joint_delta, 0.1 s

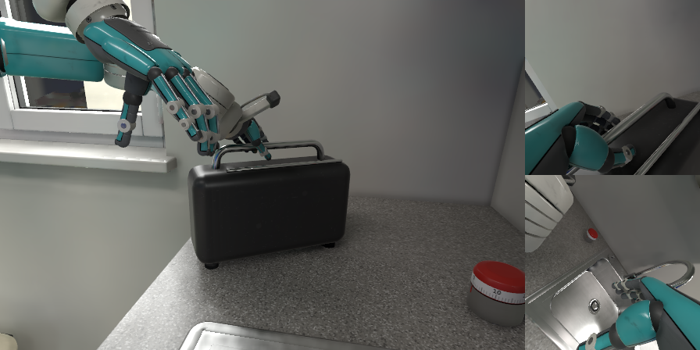R joints 110 12 -97 92 -110 81 -97, 387 32 244, 0 0 -100, 100 0 0, 63, tips 10 -8 81, 14 69 82, 3 70 83, -8 70 80, -19 69 68. L joints 89 41 -101 86 34 -112 158, 420 286 181, 47 42 -77, 32 -90 -30, 23, tips 10 -12 82, 14 -48 83, 3 -44 83, -8 -45 80, -18 -46 72. Torso joints 482. Camera 515 -217 300, -18 94 -30, 98 19 1

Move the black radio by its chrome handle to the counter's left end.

L500500500500500500500489t500494500i500507500m500505500r500505500l500505500
